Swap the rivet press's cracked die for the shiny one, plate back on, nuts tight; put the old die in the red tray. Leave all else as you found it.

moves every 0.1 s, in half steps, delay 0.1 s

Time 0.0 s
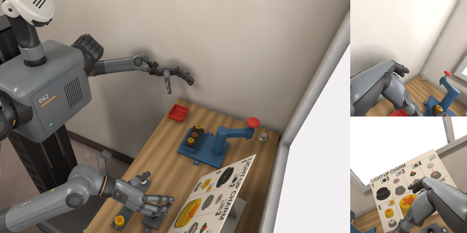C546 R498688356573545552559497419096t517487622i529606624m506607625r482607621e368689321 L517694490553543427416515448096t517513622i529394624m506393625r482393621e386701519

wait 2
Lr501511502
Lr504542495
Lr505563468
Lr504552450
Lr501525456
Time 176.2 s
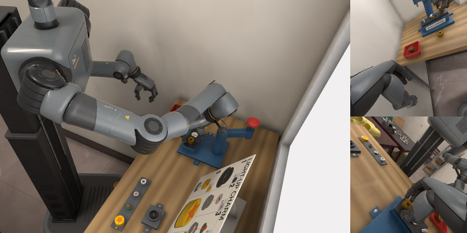C546 R529713428500600500401500514031t517523624i526571625m506571624r487541566e490645374 L477721499491600499401491491041t517482623i526425624m506425625r487460567e369677501

Ri500496500
R500504500t500505500i500495500m500496500
Rt500504500i500495500m500496500
R500502500500502500500t500504500i500495500m500496500
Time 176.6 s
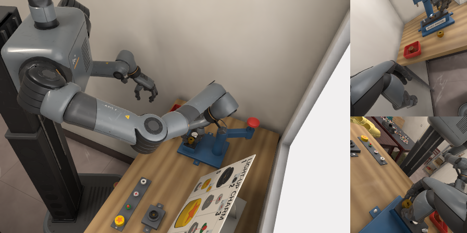C546 R529714428500600500401500514022t517527624i525567625m506567624r487541566e490645374 L477721499491600499401491491041t517482623i526425624m506425625r487460567e369677501

R500500500500522500500t500499500i500501500m500496500
R500500500500548500500t500501500i500498500m500501500e491504459
R498500499502580501500t501512497i499493498m500497499r500500499
R499500497502604501500t502522493i499488496m500492496r500500497
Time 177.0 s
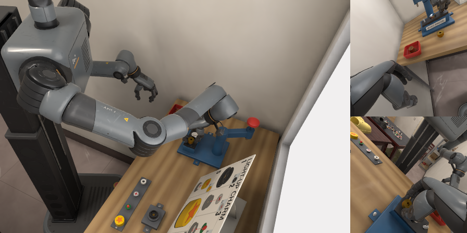C546 R529714429500600500405500531021t517527624i525566625m506564624r487541566e489645370 L477721499491600499401491491041t517482623i526425624m506425625r487460567e369677501

R499500497502618501500t504529489i499485495m500488495e451518392
R497500497502620501500t505527490m500490496r500500497
R496498499502614501500i499485495r500500497
R496500499500608500500t506526490m500490496
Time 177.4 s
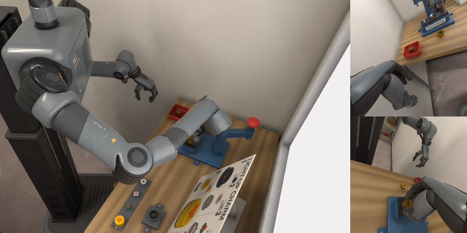C546 R530714428500600499458501591016t515531623i525565625m506562623r487541563e480649349 L477721499491600499401491491041t517482623i526425624m506425625r487460567e369677501

R496500501501604498500r500500497e435530443
R496498501503602499500e432550464
R495498502503602499500t506526490r500501497
R495498502501604498500
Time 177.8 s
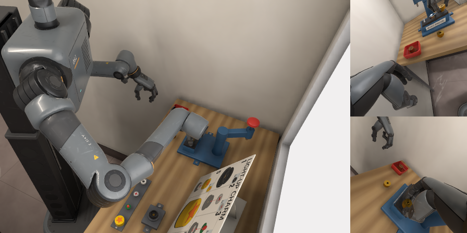C546 R529714428499600499533501594016t515531623i525565625m506562624r487541560e466655337 L477721499491600499401491491041t517482623i526425624m506425625r487460567e369677501

R495498502501608498500
R497498503501614498500t507526491i499484495r500501498
R499498504500620500500
R499498504500622500500
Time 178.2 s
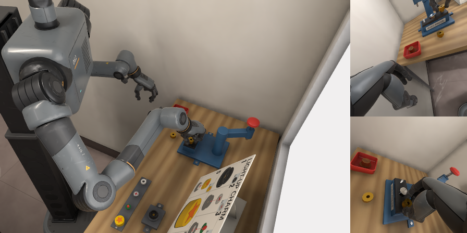C546 R529714428499600500591500542016t515531623i525565625m506562624r487542558e455671343 L477721499491600499401491491041t517482623i526425624m506425625r487460567e369677501

R501498504498622499500
R501498504498622499500
R501498504498610499500e520516613
R501498503498568499500
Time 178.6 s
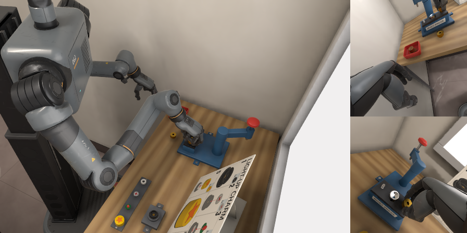C546 R529714428499600501590501456016t516531624i525565625m506562623r486542556e453683367 L477721499491600499401491491041t517482623i526425624m506425625r487460567e369677501

R501498503
hold
hold
R501496503t504519494i499488497m500494498
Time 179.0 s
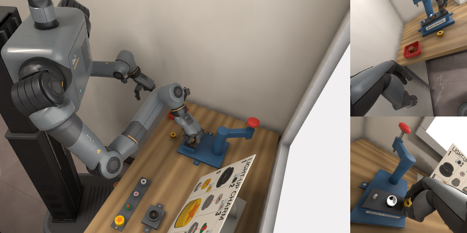C546 R529714428500600501573501431016t516531624i525565625m506562624r486542556e455684376 L477721499491600499401491491041t517482623i526425624m506425625r487460567e369677501

R501494503t501506498i500497499m500498499
R501492503t500499500i500501500m500501500
R501488503498496499500t500499500i500501500
R501486503498478499500t500499500i500502500m500502500
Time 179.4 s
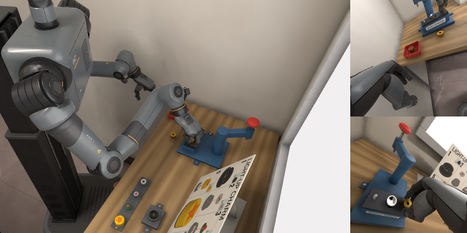C546 R529714428500600501573500431018t516529624i525566625m506563624r486542556e456684376 L477721499491600499401491491041t517482623i526425624m506425625r487460567e369677501

R500492500500454500500t500498500i500502500m500502500e501490448
R499498497500420500500t501493500i501506500m500506500r500499502e498482410
R499500497500394500500t501494500i500504500m500507500r500499505
R496500499500382500500t501496500i500502500r500498507
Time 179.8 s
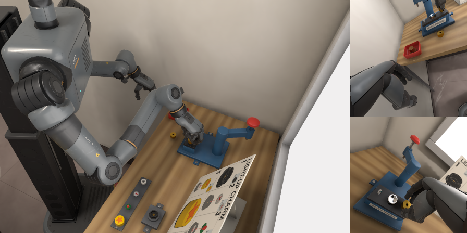C546 R529712429500600500591500459025t516526624i526569625m506566624r487542557e456681365 L477721499491600499401491491041t517482623i526425624m506425625r487460567e369677501

R498500499500380500500m500502500r500498506e502440392
R498500499500380500500m500499500r500499505
R501498498500380500500m500499500
R503498497502388501500t500501499r500500502
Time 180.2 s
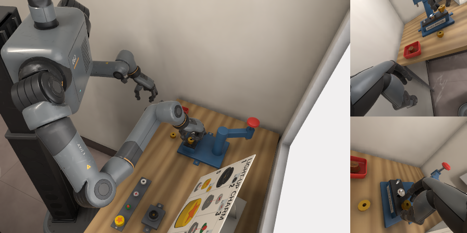C546 R529712429500600499590501544032t517522624i526571625m506571624r487540564e456670343 L477721499491600499401491491041t517482623i526425624m506425625r487460567e369677501

R503498497502396501500t500501499
R503500497502400501500t500501500r500500501
R505498498500400500500e558454522
R504498499499398502500
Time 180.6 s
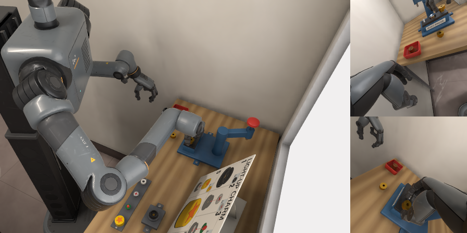C546 R529713428500600499531500595031t517523623i526571625m506571624r487540566e467652336 L477721499491600499401491491041t517482623i526425624m506425625r487460567e369677501

R501498503499388502500
R501496503499382502500
R501498503499378502500
R501500503499378502500
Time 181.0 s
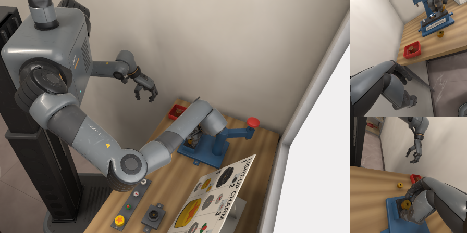C546 R529712428501600500453501588031t517523624i526571625m506571624r487540567e480649349 L477721499491600499401491491041t517482623i526425624m506425625r487460567e369677501

R501504504499378502500
R499506502497392501500e533478600
R497504501497438501500
R498500499497480501500
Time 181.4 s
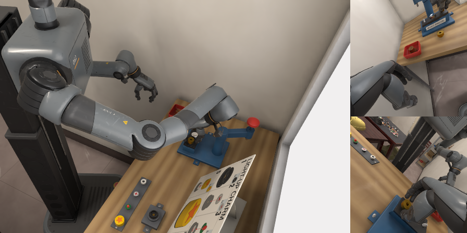C546 R529713429500600501403500523031t517523624i526571625m506571624r487540567e489645371 L477721499491600499401491491041t517482623i526425624m506425625r487460567e369677501

hold
R501500498
Rt500504500i499494499m500497500
R500502500t500505500i499493499m500496500
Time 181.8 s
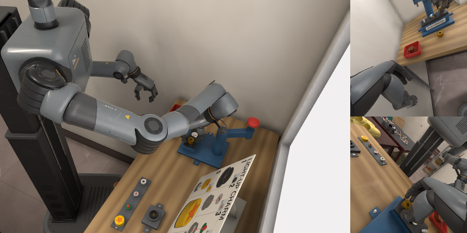C546 R529713428500600500401500514031t517523624i526571625m506571624r487540567e490644374 L477721499491600499401491491041t517482623i526425624m506425625r487460567e369677501

R500504500t500505500i499493500m500496500
Rt500504500i500495500m500495500
R500504500t500499500i500501500m500496500
Rm500495500
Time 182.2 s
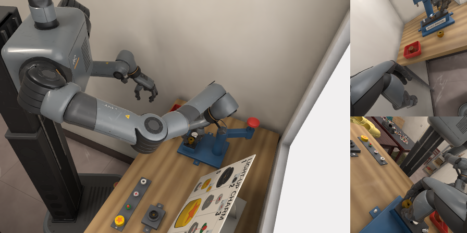C546 R529714428500600500401500514021t517527624i525565625m506566624r487540567e490645374 L477721499491600499401491491041t517482623i526425624m506425625r487460567e369677501

R500502500500506500500t500503499i500497499m500499500
R500500500500526500500t501514497i499492498m500496498r500500498
R501500498500552500500t501519495i499489498m500493497r500500497
R499500497501584498500
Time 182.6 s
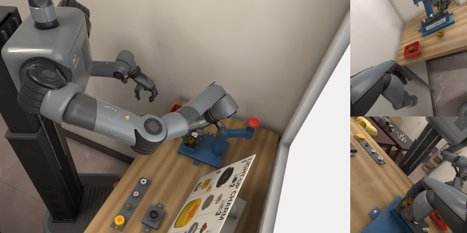C546 R529714428500600500402500522020t517527624i525564624m506564625r487540566e489645372 L477721499491600499401491491041t517482623i526425624m506425625r487460567e369677501

R498500499501610498500t503520494i499489497m500491496r500500497e462518398
R498500499502620501500t503522493i499488496m500490496r500500497
R501500498502618501500t504525491i499487495m500488495r500500497
R501500498502612501500t505526490i499487495r500500497
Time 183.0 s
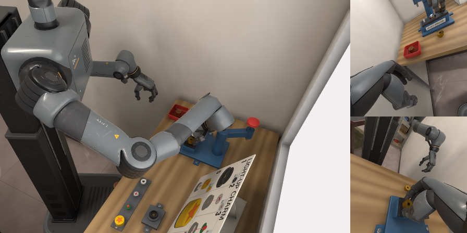C546 R529714428500600499442501582017t516529623i525563625m506564624r487540562e482649354 L477721499491600499401491491041t517482623i526425624m506425625r487460567e369677501

R499500497503608499500m500487494r500500497
R498500499501604498500i499486495e439522445
R498500499501600498500t504525491r500501498
R497500501503602499500
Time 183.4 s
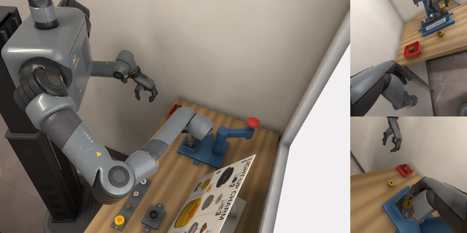C546 R529714428499600499519501598017t516530623i525563625m506564624r487540559e469652338 L477721499491600499401491491041t517482623i526425624m506425625r487460567e369677501

R497500501501606498500
R499500502500610500500r500501499
R499500502500616500500
R500498500499620497500
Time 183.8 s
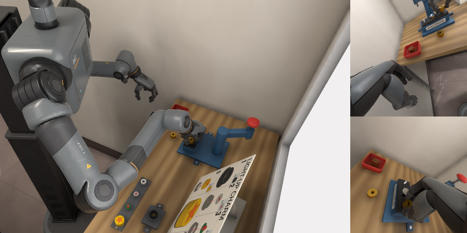C546 R529714428499600500582501557017t516530623i525563624m506564624r487541558e458666340 L477721499491600499401491491041t517482623i526425624m506425625r487460567e369677501

R500500500498622499500
R502500501498622499500
R503498499498622499500e511534627
R500498500497602501500
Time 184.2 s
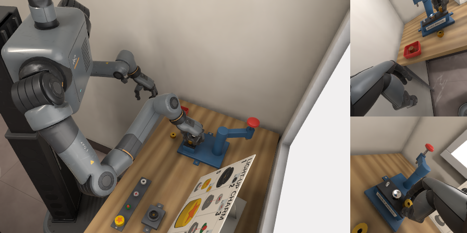C546 R529715429500600502596501472017t516530623i525563624m506564624r487542557e454681361 L477721499491600499401491491041t517482623i526425624m506425625r487460567e369677501

R500498500496558501500t505525491m500488495r500501499
R498498499
hold
hold
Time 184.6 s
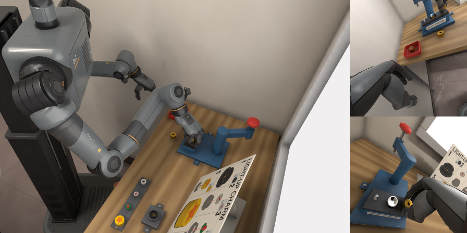C546 R529714429500600500572500431017t517530623i525563624m506564624r486543556e455684376 L477721499491600499401491491041t517482623i526425624m506425625r487460567e369677501

R498496499t502516495i499491497m500493497
R498494499t500503500i500498500m500499500
R498492499t500499500i500501500m500501500
R498488499500496500500t500499500i500501500m500501500
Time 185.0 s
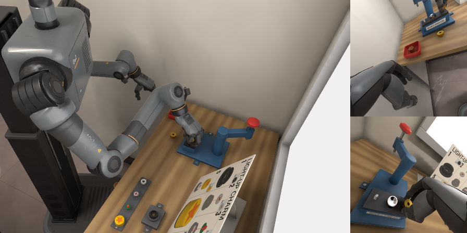C546 R529714429500600500573500431018t517529624i525564625m506564624r486543556e455684376 L477721499491600499401491491041t517482623i526425624m506425625r487460567e369677501

R498488499500478500500t500499499i500502499m500502499
R500492500500454500500t500498500i500502500m500503500
R498496499500420500500t500495500i500505500m500505500r500499503e495486411
R499498497500394500500r500498506
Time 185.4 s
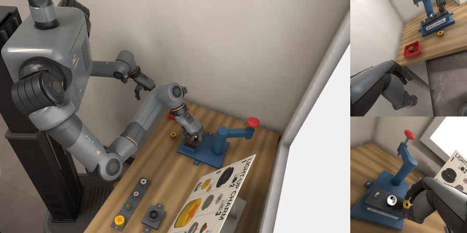C546 R529712429500600500583500444023t517526623i525566624m506566624r486543556e455683371 L477721499491600499401491491041t517482623i526425624m506425625r487460567e369677501

R499500497500382500500t500497500r500497507
R498500499500378500500r500499506e502440391
R498500499502378501500r500500505
R500498500502380501500
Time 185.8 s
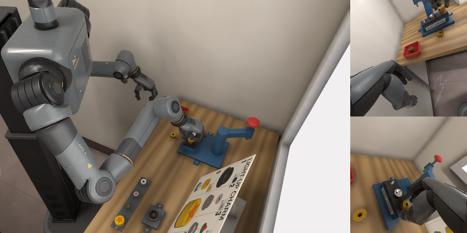C546 R529712428500600499597500524031t517522624i526571625m506570624r487540563e455675348 L477721499491600499401491492041t517482623i526425624m506425625r487460567e369677501

R503498499502388501500
R503498497502396501500
R503498497502400501500
R504498499502402501500t500501500e558454522
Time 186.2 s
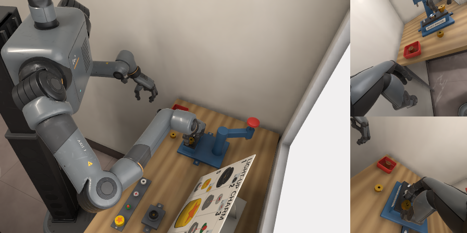C546 R529713428500600499548501588031t517522624i526571625m506570624r487540566e464657336 L477721499491600499401491491041t517482623i526425624m506425625r487460567e369677501

R503498503499398502500
R501496504499388502500
R501496503501382503500
R501498503501380503500
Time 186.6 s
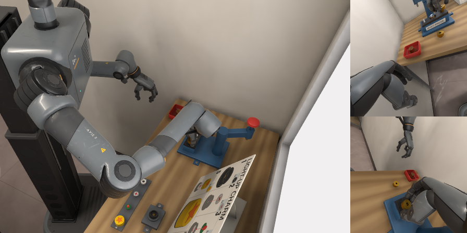C546 R529712428501600499474501596030t517523624i526571625m506570624r487541566e476650345 L477721499491600499401491491041t517482623i526425624m506425625r487460567e369677501

R501500504499378502500
R499506504498378499500
R499508504497394501500
R499504502497438501500
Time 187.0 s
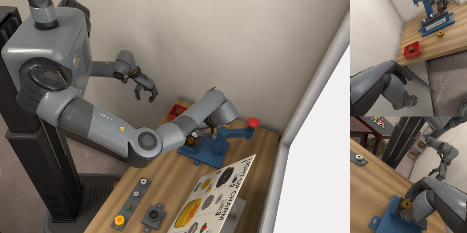C546 R530713428501600501408500540030t517523624i526571625m506570624r487541566e488647366 L477721499491600499401491491041t517482623i526425624m506425625r487460567e369677501

R500500500497478501500
hold
hold
R500500500t500504500i500496500m500497500
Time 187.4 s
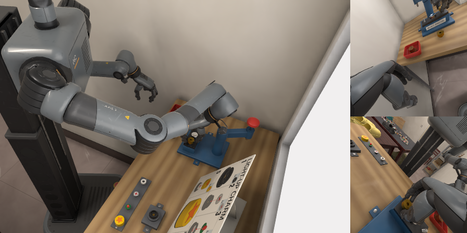C546 R529714428500600500401500514030t517523624i526571625m506570624r487541566e490645374 L477721499491600499401491491041t517482623i526425624m506425625r487460567e369677501

R499502502t500505500i500495500m500496500
Ri500495500m500496500
R500504500t499504500i499495500m500496500
Rt499501500i499495500m500496500
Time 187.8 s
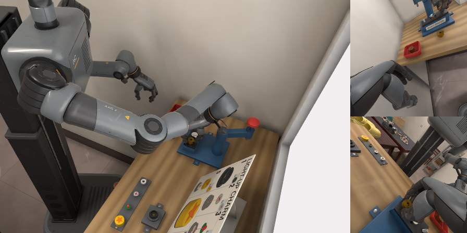C546 R529714428500600500401500514022t517527624i525566625m506567624r487541566e490646374 L477721499491600499401491491041t517482623i526425624m506425625r487460567e369677501

R500502500500504500500t500499500i500499500m500495500
R500500500500522500500t501506499i500497499m500498500e497498480
R501500498501546498500t502517495i499492497m500495497r500500498
R501500498501580498500t503526491i499487496m500491495r500500497
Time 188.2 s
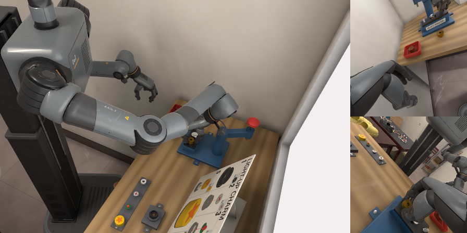C546 R529714428500600500402500520020t517527624i525565625m506564625r487541566e489646373 L477721499491600499401491491041t517482623i526425624m506425625r487460567e369677501

R499500497502606501500t503526490i499486495m500489495e464522405
R499500497502618501500i499485495r500500497
R498500499502618501500r500500497
R498498499502614501500m500489495
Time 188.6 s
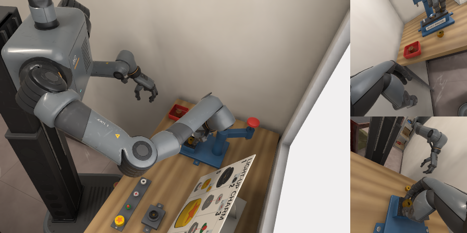C546 R529714428500600499430501572016t516531623i525564625m506564624r487541563e482649355 L477721499491600499401491491041t517482623i526425624m506425625r487460567e369677501

R498500499502608501500r500500497
R498500499501604498500e440520443
R498500499501600498500
R497500501503602499500r500501498
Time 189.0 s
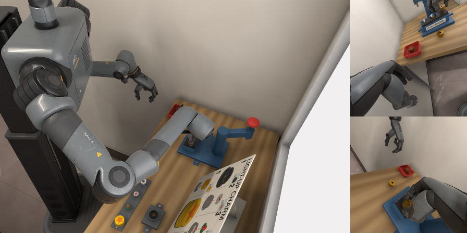C546 R529714428500600499515501599016t516531623i525564625m506564624r487541559e469653339 L477721499491600499401491491041t517482623i526425624m506425625r487460567e369677501

R499500502500604500500
R499500502500608500500
R499500502501616498500t505524491i499484495m500488495r500501499
R500500500499620497500
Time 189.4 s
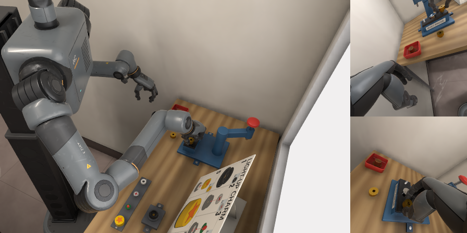C546 R529715428499600500579501561016t516531623i525564625m506564624r487542558e458666340 L477721499491600499401491491041t517482623i526425624m506425625r487460567e369677501

R502500501498622499500
R502500501497622501500
R502498501497622501500e511536627
R502498501497610501500
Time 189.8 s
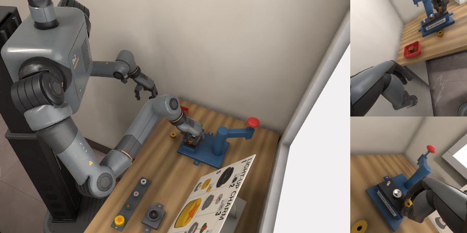C546 R529715429500600502597501477016t517531623i525564625m506563624r486542557e453681361 L477721499491600499401491491041t517482623i526425624m506425625r487460567e369677501

R500498500496568499500
hold
R498498499497504501500
Rt503518494i499489496m500494497r500501499
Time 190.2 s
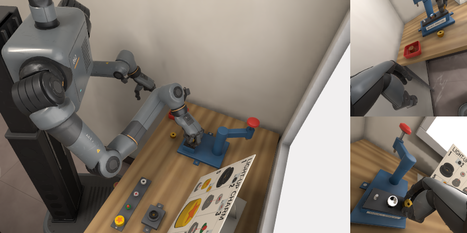C546 R529715429501600500573500431016t517530623i525564625m506563624r486542557e455684376 L477721499491600499401491491041t517482623i526425624m506425625r487460567e369677501

Rt503518495m500494498
Rt502514496i499492497m500495498
R500496500t500504499i500497499m500498499r500499501
R501494498t500499500i500500501m500500499r500499501
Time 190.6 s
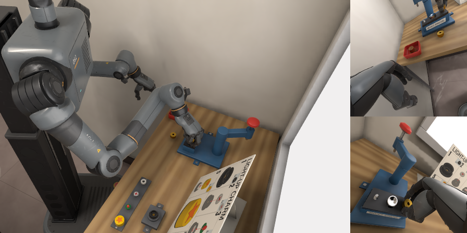C546 R529715429500600500573500431017t517530623i525564625m506563624r486543556e455684377 L477721499491600499401491491041t517482623i526425624m506425625r487460567e369677501

R501492498t500499500i500501500m500501500
R500488500500494500500t500499500i500502500m500502500
R497488501500476500500t500499499i500502499m500503500
R498492499500450500500t500495500i501505500m500506500r500499502
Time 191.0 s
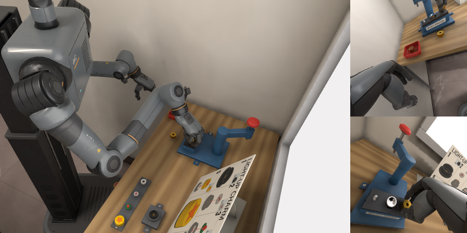C546 R529713429500600500574500432021t517527624i525566625m506565624r487542557e455684377 L477721499491600499401491491041t517482623i526425624m506425625r487460567e369677501

R499498497500418500500m500506500r500499505e495486407
R499500497500392500500t500497500m500503500r500498506
R499500497500382500500t500499500i500501500m500501501r500499506
R498500499502380501500r500499505e504440391
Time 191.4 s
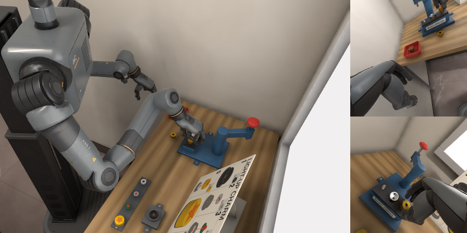C546 R529712428500600499598500482031t517523623i526571625m506571624r487541561e454681360 L477721499491600499401491491041t517482623i526425624m506425625r487460567e369677501

R497498501502378501500
R500498500502380501500
R501498498502386501500
R503498497502394501500
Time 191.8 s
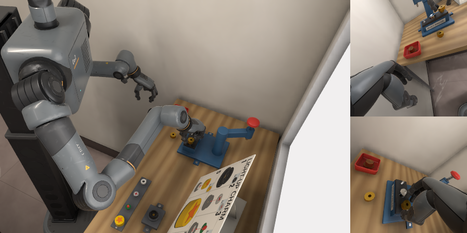C546 R529712428500600499576501565031t517523623i526571625m506571625r487540566e458666340 L477721499491600499401491492041t517482623i526425624m506425625r487460567e369677501

R503498497502398501500
R503498499502400501500
R504498501502396501500e559478550
R503498503499388502500
